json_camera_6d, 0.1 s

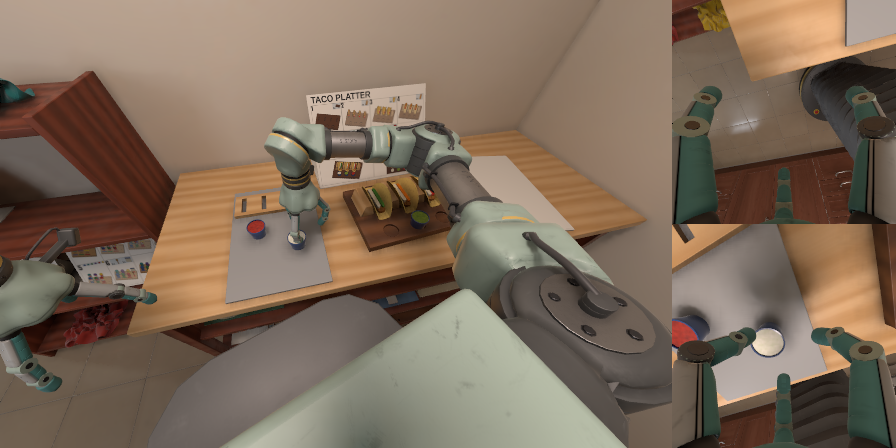R -84 3 598, 0 64 77, 76 50 -42, 71, tips 0 -44 146, 38 22 147, -38 22 146. L -400 160 366, 0 64 77, 88 -37 31, 142, tips 0 82 147, 71 -41 147, -71 -41 147. Base. Head -29 50. Camera 554, 0 -64 -77
{"right": {"position": [-0.084, 0.003, 0.598], "rotation": [0.655, -0.584, 0.479, 0.755, 0.505, -0.418], "gripper": 0.071, "thumb": [0.000, -0.044, 0.146], "index": [0.038, 0.022, 0.147], "middle": [-0.038, 0.022, 0.146]}, "left": {"position": [-0.400, 0.160, 0.366], "rotation": [-0.483, -0.676, 0.557, 0.875, -0.372, 0.309], "gripper": 0.142, "thumb": [0.000, 0.082, 0.147], "index": [0.071, -0.041, 0.147], "middle": [-0.071, -0.041, 0.147]}, "base": [0.000, 0.000, 0.000], "head": [-0.502, 0.878]}

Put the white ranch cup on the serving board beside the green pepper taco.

{"right": {"position": [-0.109, 0.015, 0.605], "rotation": [0.678, -0.568, 0.466, 0.735, 0.521, -0.433], "gripper": 0.072, "thumb": [0.000, -0.044, 0.146], "index": [0.038, 0.022, 0.147], "middle": [-0.038, 0.022, 0.146]}, "left": {"position": [-0.400, 0.161, 0.366], "rotation": [-0.483, -0.676, 0.557, 0.876, -0.372, 0.309], "gripper": 0.142, "thumb": [0.000, 0.082, 0.147], "index": [0.071, -0.041, 0.147], "middle": [-0.071, -0.041, 0.147]}, "base": [0.000, 0.000, 0.000], "head": [-0.502, 0.878]}
